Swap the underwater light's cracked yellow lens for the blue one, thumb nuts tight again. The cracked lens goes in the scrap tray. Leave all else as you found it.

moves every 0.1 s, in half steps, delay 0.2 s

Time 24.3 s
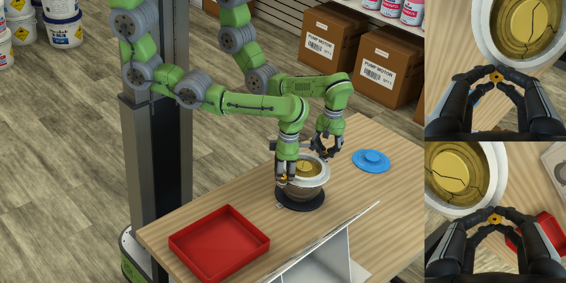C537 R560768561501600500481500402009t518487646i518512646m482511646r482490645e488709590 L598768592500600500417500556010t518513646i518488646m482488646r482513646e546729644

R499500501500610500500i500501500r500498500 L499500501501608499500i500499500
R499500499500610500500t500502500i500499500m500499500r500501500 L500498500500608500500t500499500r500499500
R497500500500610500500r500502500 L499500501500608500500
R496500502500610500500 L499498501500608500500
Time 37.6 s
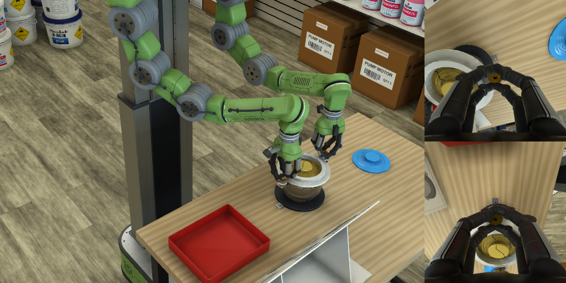C537 R560769561499600500426500568000t519499645i518506646m482505646r482494646e489719590 L598769592500600500590500543000t519504646i518496645m482496646r482502645e544722646

R497498500500392500500 L497496500500392500500
R497498500501392499500 L499496501500392500500
R497498500501390499500 L497498500500392500500
R497498500500392500500 L497496500500394500500
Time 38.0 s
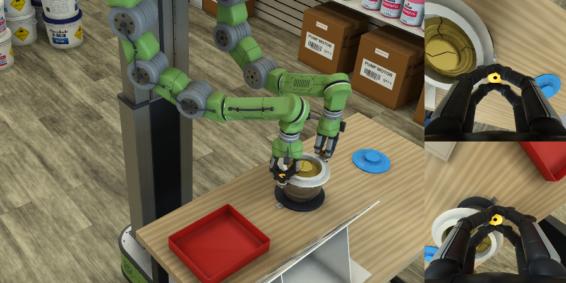C537 R560769561500600500400500492000t519499645i518506646m482505646r482494646e489716590 L598769592500600500530500595000t519504646i518496645m482496646r482502645e545725645

R497498500499392499500 L497498500500394500500
R497498500501392499500i500485493 L497498500500392500500
R497496500500392500500 L497496500500392500500
R497498500500390500500 L497498500500392500500
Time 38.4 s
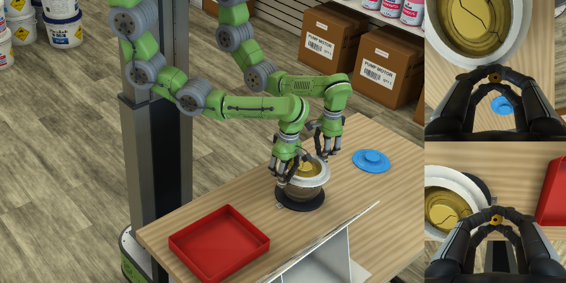C537 R560769561500600500439500421000t519499645i518506646m482505646r482494646e488714590 L598769592500600500451500587000t519504646i518497645m482496646r482502645e545728645

R497498500500394500500 L497498500499396499500
R497498500501412499500 L497498500499414499500
R497498500501434499500 L497498500500436500500
R497498500500464500500 L497498500500466500500
